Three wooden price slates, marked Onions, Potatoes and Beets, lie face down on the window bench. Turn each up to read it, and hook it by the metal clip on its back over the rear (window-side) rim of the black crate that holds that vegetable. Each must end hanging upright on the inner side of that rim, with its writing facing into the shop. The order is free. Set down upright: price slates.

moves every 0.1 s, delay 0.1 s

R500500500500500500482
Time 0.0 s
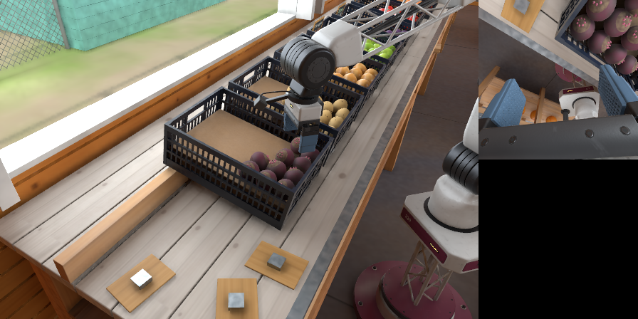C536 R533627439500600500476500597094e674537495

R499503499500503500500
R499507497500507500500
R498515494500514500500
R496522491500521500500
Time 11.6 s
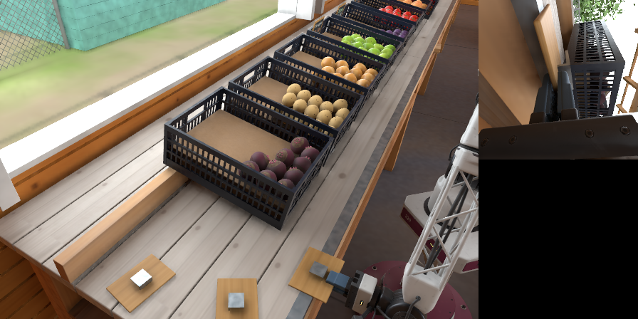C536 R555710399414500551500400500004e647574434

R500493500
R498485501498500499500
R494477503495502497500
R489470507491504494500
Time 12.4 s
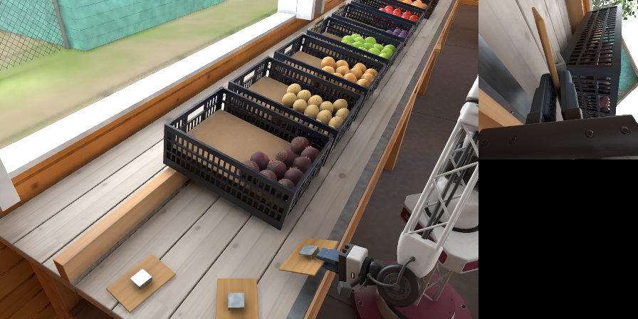C536 R545689404423530557484406529012e656558453

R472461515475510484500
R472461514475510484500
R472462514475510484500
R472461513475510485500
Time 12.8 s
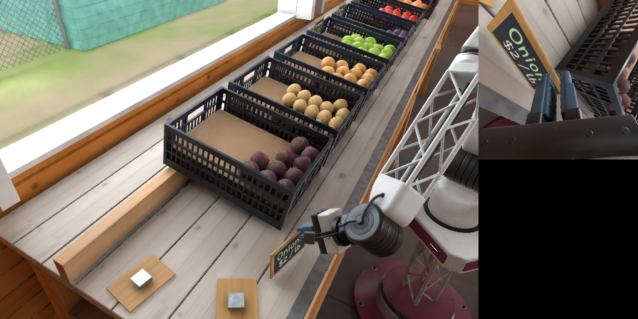C536 R533672410443566549472428564000e660549468

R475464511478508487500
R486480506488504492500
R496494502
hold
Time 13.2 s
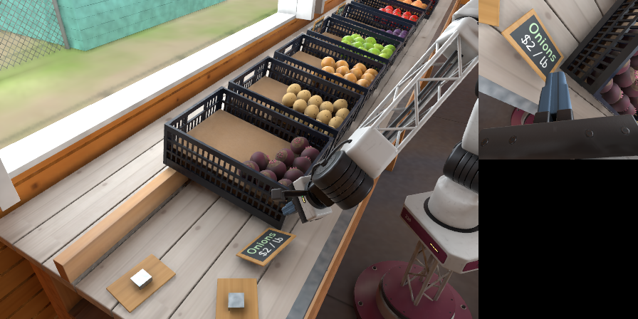C536 R527663413455581538469446578000e660546474

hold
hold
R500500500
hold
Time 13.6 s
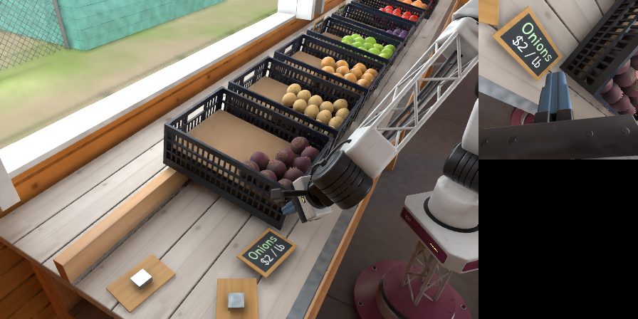C536 R527663413455581538469446578000e660546474

hold
R498505501498501498500
R496512502495503495500
R493523503492505491500
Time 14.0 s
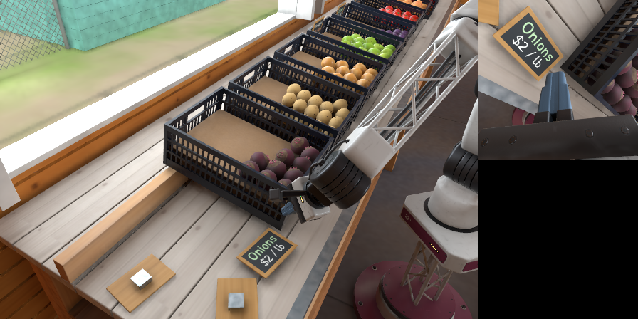C536 R526665414458583536469450580000e658546474

R490532505489507488500
R487541506485509485500
R486545506481511483500
R486548506481511484500
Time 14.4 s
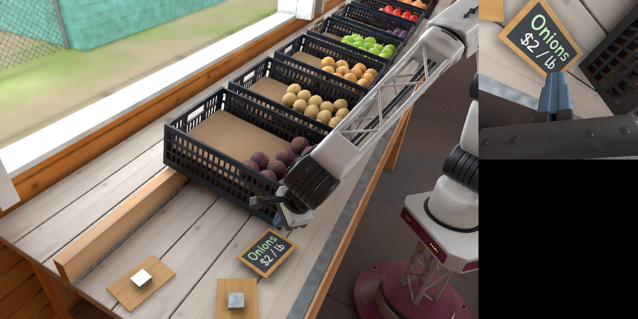C536 R521681416481596521472474592000e646551472

R486545506483509486500
R489538504486507490500
R493530503489505493500
R496521501494503496500
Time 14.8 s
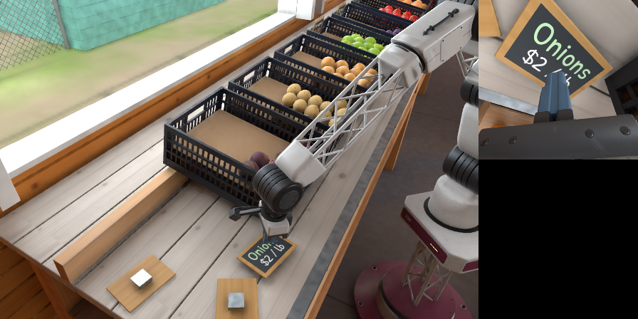C536 R516698418498600502480498598000e633558472

R498512501
R499506500
R500502500
hold
